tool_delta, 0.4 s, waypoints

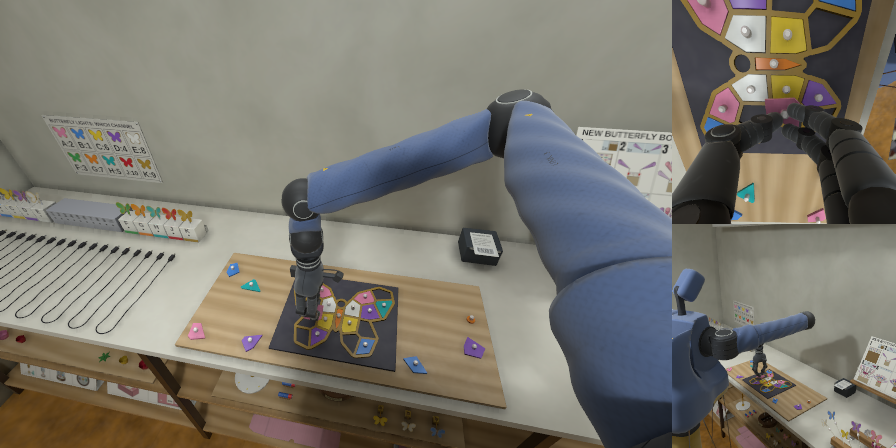R -66 716 523, 1 100 1, -22 1 -97, 1, tips 0 -13 176, 15 13 178, -15 8 178. Head -17 38. Camera 793, 0 62 78, 100 0 0

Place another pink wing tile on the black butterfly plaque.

R483510516500499501499t500503499i500497499m500501500 E504500
